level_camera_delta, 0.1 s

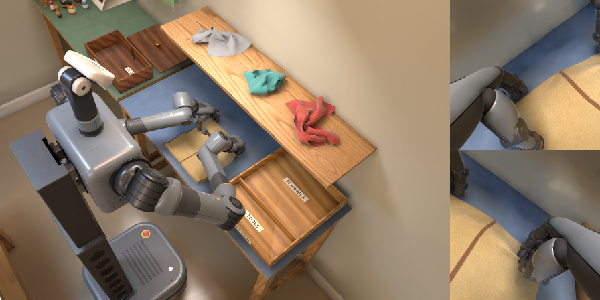R 98 1403 968, -3 100 7, 79 -2 62, 0, tips 17 43 120, 24 57 123, 6 58 122, -14 58 121. L -9 1396 1109, 8 100 -5, -79 3 -61, 77, tips 17 0 123, 28 -93 125, 6 -94 125, -17 -93 121. Base. Camera 2259, 4 82 57, 100 -5 0

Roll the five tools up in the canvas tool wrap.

R500500500t502514495i499490497m500498500r500499500 L502501501500500500501t500500500i500500500m500499500r500500500 B500500500
